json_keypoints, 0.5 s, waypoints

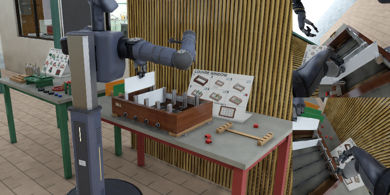R 340 -420 332, 0 0 -100, 96 30 0, 20, tips 16 29 124, 24 64 126, 6 65 125, -10 40 66, -21 39 59. L 357 -97 249, 2 -5 -100, 32 95 -4, 0, tips 15 -40 125, 24 -55 125, 5 -55 125, -10 -43 56, -22 -42 51. Base. Camera -1392 -1014 683, 86 43 -28, 44 -90 -1
{"right": {"points": [340.6, -419.7, 451.5, 321.1, -425.6, 331.6, 359.4, -413.8, 331.4], "thumb": [15.5, 29.3, 123.9], "index": [23.8, 63.9, 125.7], "middle": [6.2, 64.9, 125.4], "ring": [-9.7, 39.8, 66.0], "little": [-21.1, 38.7, 59.1]}, "left": {"points": [354.8, -90.4, 368.8, 360.6, -87.1, 248.6, 354.1, -106.3, 249.5], "thumb": [14.7, -39.9, 124.5], "index": [23.5, -55.3, 125.5], "middle": [5.5, -55.0, 125.5], "ring": [-9.7, -43.2, 55.6], "little": [-21.9, -41.6, 50.7]}, "base": [0.0, 0.0, 0.000]}

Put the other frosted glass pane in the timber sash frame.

{"right": {"points": [340.2, -419.6, 451.6, 320.7, -425.5, 331.7, 359.2, -413.6, 331.6], "thumb": [15.6, 28.9, 124.2], "index": [23.8, 64.6, 125.0], "ring": [-9.8, 39.9, 66.1], "little": [-20.9, 38.8, 58.7]}, "left": {"points": [353.7, -90.4, 355.4, 358.5, -86.6, 235.1, 352.1, -105.5, 235.9], "thumb": [15.4, -54.2, 119.5], "index": [22.3, -47.8, 122.7], "middle": [5.2, -47.8, 122.0], "ring": [-9.8, -42.6, 55.8], "little": [-21.3, -41.1, 51.6]}}
